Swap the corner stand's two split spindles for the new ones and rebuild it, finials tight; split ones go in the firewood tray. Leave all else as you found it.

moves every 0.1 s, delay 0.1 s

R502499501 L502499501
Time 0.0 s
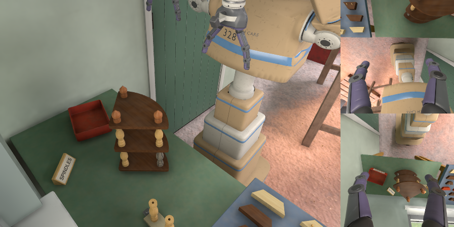C541 R493575475500600500574500433126t500426646i500574647e516516527 L541588416500600500426500567126t500575646i500426647e596527437

B502500501
B507499505
B515498510
B522498515
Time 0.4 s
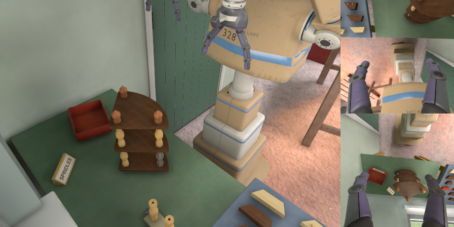C541 R492575472500600500575500434126t500426646i500574647e514516524 L540588413500600500425500566126t500575646i500426647e594527435

R499500498 B528497520
B533496524
B538496526
B541496528
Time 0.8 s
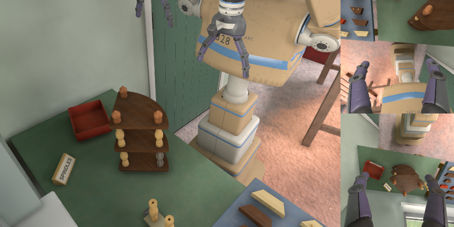C541 R483575456500600500579500439126t500426646i500574647e503516509 L536588400500600500421500561126t500575646i500426647e589527426

B544496530
B543496530
B542496530
B541496529
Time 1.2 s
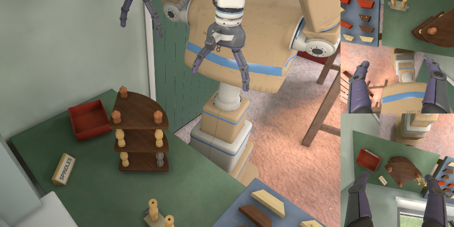C541 R475575433500600500584500446126t500426646i500574647e489516489 L532588383500600500416500554126t500575646i500426647e582527413

B538496526
B533496523
B526497518
B520498514
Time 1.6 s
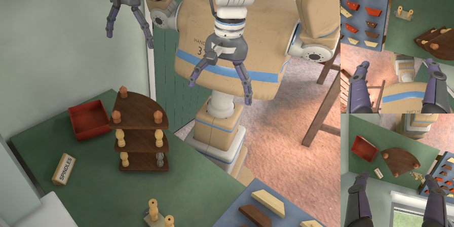C541 R469575416500600500588500452126t500426646i500574647e480516472 L530588369500600500412500548126t500575646i500426647e578527403

L503499502 B513499509
B506499505
hold
hold
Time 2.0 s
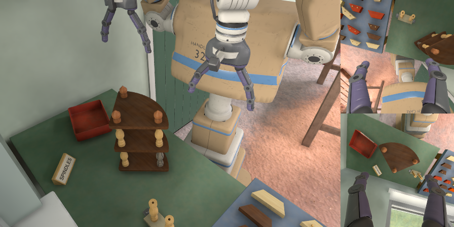C541 R469575412500600500589500454126t500426646i500574647e478516468 L530588366500600500411500546126t500575646i500426647e578527401

hold
hold
R498510496500511500500t500504500i500496500e489504495 L499510506501488505500t500496500i500505500e518500479
R494522492500524500500t500512500i500488500e477508493 L496519514503475510500t500488500i500512500e539501458
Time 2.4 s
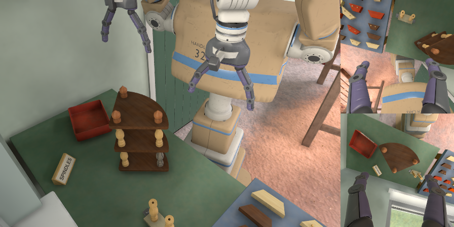C541 R467578411500600500583500444126t500428646i500571647e476517467 L529591368496600501406495535126t500572646i500429647e581527397

R491534487500536500500e470513489 L494526520505465515500t500488500i500512500e548514443
R489543483500545500500t500510499i500489499e466520482 L492530524508458519500t500490500i500511500e547529438
R487549481500552500500t500507500i500490500e465526477 L490532526512454521500t500493500i500511500e541540443
R486549481499553500500t500506500i500489500e471527476 L490533526516455520500t500495500i500511500e530542454
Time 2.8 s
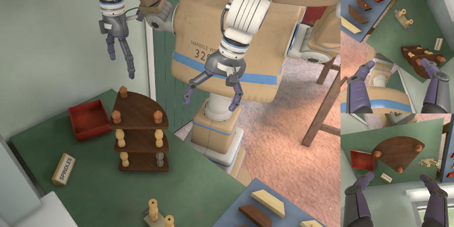C541 R462597403500600501530501404099t500441646i500557647e462524461 L524604378467595503409469473099t500559646i500444647e599537374

R486549482499553500500t500505500i500488500e474529476 L490535528521455519500t500495500i500511500e522549461
R487544484499548501500t500506500i500489500e479530476 L490534527524458519500t500494500i500511500
R490536487499538501500t500507500i500489500e485526480 L490536527528458519500t500493500i500511500
R493523492499525500500t500508500i500488500 L490535527530461518500t500492500i500511500
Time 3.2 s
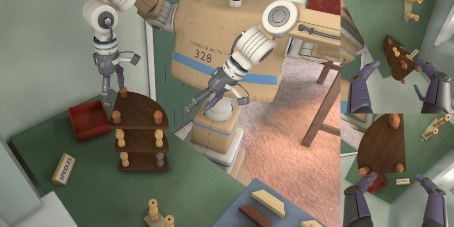C541 R458613396500600501473501404081t500447646i500545647e453536452 L519617387443582505446468422081t500553646i500455647e607557360

R497511497499514500500t500508500i500488500 L490536527533464518500t500492500i500512500
Rt500508500i500488500 L489536526536467517500t500492500i500512500
Rt500508500i500490500 L488537525538470517500t500492500i500512500
Rt500508500i500495500 L487537525540472517500t500492500i500505500
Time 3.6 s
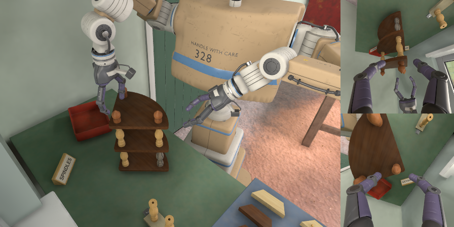C541 R457617395500600500461500408058t500457646i500532647e452538451 L513632398421561509496509400058t500543646i500468647e609585355

Rt500511500i500496500 L488538524542475516500t500489500i500506500
Rt500512500 L488537521542479515500t500488500i500504500e538607542
Rt500506499i500487497 L487539519544481516500t500488500e534591555
Rt500503500i500499500 L486540518545483517500t500493498i500514496e524573559
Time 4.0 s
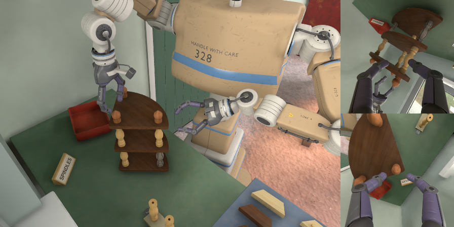C541 R457616395500600500461500408040t500470646i500527647e452538451 L507648408407535511517568429039t500530647i500474647e621628370

Rt500502500 L486541518545487517500t500496500i500501500
L485540519546491517500i500499500
L488531516538495514500
L492523514528498510500
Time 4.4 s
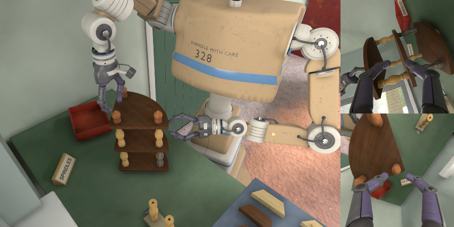C541 R457616395500600500461500408039t500472646i500527647e452538450 L501663414401507510505599486033t500526646i500476646e623647391

L496513509515499506500
hold
L500500501501500500500
hold
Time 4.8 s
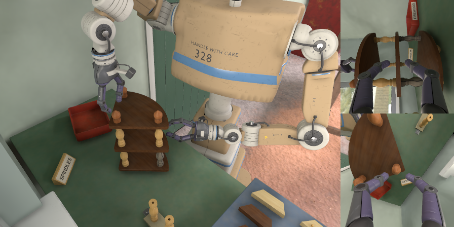C541 R457617395500600500461500408039t500472646i500527647e452538450 L500666416400500509500600500034t500526646i500475646e622649396

hold
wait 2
R501498501 L501498502
R502497502
L501498501
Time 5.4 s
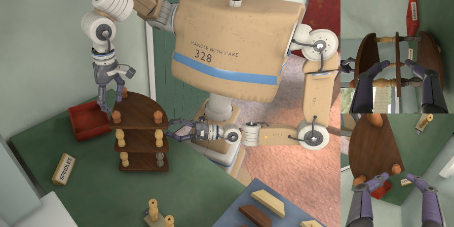C541 R457616395500600500461500408039t500472646i500527647e452538451 L500666416400500509500600500034t500526646i500475646e622649396

hold
hold
L500499501
R500503501 L496499501t500496499i500503499
R500511502 L489499502t500487496i500517495
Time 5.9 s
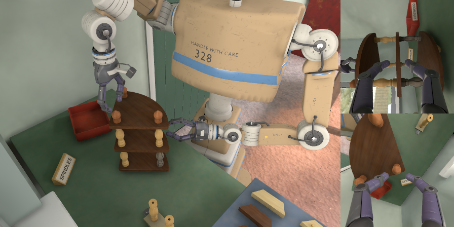C541 R457616395500600500461500408039t500472646i500527647e452538451 L499666416400500509500600500034t500525646i500475646e621649396

R500517503500501500500 L481500503t500496499i500505499
R500518503 L476501504499500501500t500487496i500519494
R500517502 L474500504t500505502i500494503
R501516502 L476499503
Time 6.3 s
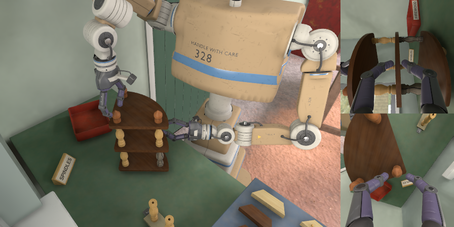C541 R456624396500600500461500408039t500472646i500527647e448542450 L491666417400499509499600500010t500515644i500488643e612651399

R501511501 L479499502i500489504
R502504501 L483499502i500495501
R502500501 L488499502
L495498502
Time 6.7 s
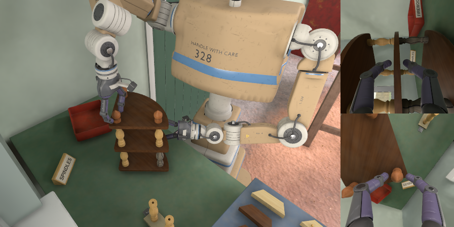C541 R456628396500600500461500408039t500472646i500527647e447544449 L482666418400499509499600499027t500522646i500479647e604651401

hold
hold
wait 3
L502499500
hold
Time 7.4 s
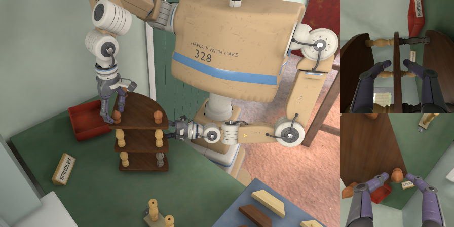C541 R456628396500600500461500408039t500472646i500527647e447544449 L481666418400500509499600499027t500522646i500479647e604651401

hold
hold
Rt500505500i500495500 Lt500495500i500505500
hold
Rt500505500i500495500 Lt500495500i500505500
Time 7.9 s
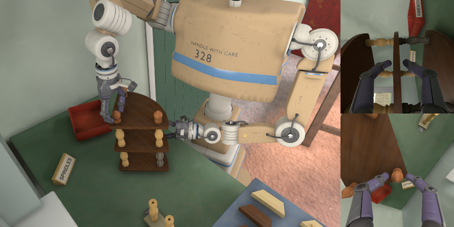C541 R456628396500600500461500408031t500476646i500524647e447544449 L481666418400499509499600499019t500518646i500482647e604651401

Rt500505500i500494500 Lt500495500i500505500
Rt500505500i500495500 Lt500495500i500505500
Rt500505500i500494500 Lt500495500i500505500
Rt500503499i500495498 Lt500495500i500505500
